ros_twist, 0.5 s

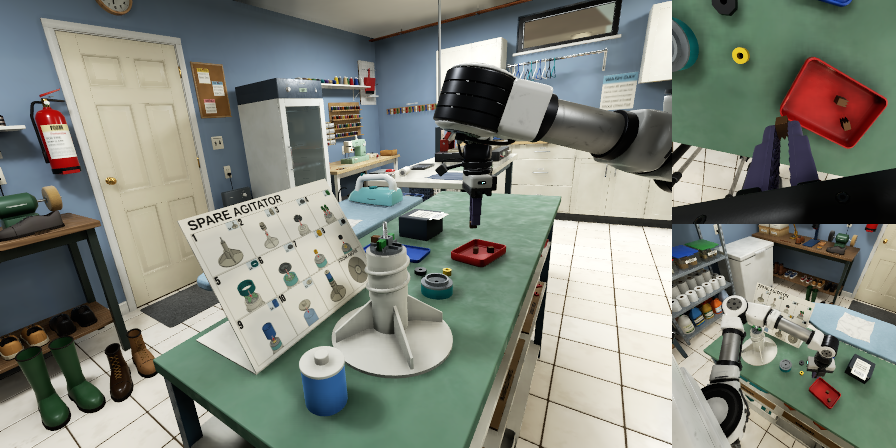R 639 -36 134, 0 1 -100, 71 -70 0, 10. Base. Camera 155 719 403, 80 -53 -29, -57 -81 -9

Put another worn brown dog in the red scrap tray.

twist: {linear: {x: 0.024, y: -0.099, z: -0.135}, angular: {x: -0.02, y: 0.00, z: 0.09}}
gripper: {position: 0.007}
cmd_vel: {linear: {x: 0.000, y: 0.000}, angular: {z: 0.000}}
